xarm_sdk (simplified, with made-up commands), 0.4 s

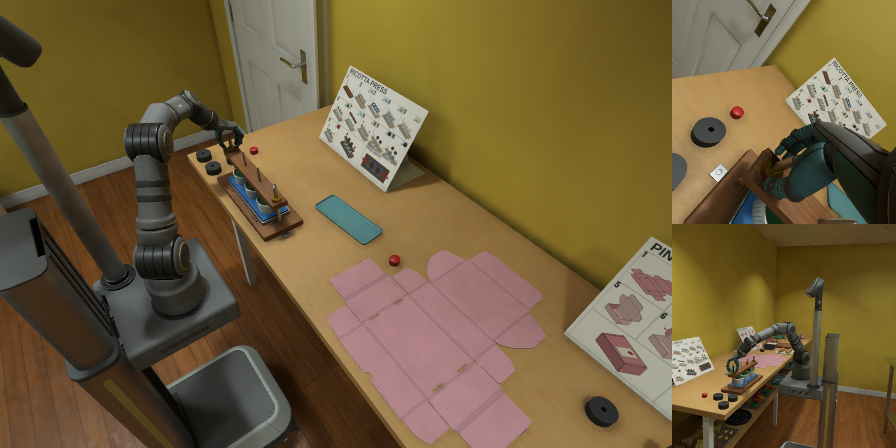R 407 395 1023, 0 -1 -100, 100 1 0, 29, tips 12 19 104, 21 61 105, 5 60 105. Base. Camera 42 -739 1780, 41 58 -71, 82 -58 0
arm.set_servo_cartesian([407.4, 394.8, 1022.9, 179.8, 0.7, 90.3])
arm.set_gripper_position(305)
arm.move_thumb(12.1, 18.8, 104.2)
arm.move_index(20.8, 60.6, 104.9)
arm.move_middle(5.3, 60.2, 105.2)
base.move(0.0, 0.0, 0.0)

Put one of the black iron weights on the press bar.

arm.set_servo_cartesian([418.8, 458.8, 1003.5, 179.9, 0.4, 100.9])
arm.set_gripper_position(706)
arm.move_thumb(13.1, -0.6, 104.3)
arm.move_index(19.8, 79.1, 105.0)
arm.move_middle(5.3, 79.7, 105.3)
base.move(0.2, 0.0, 0.0)
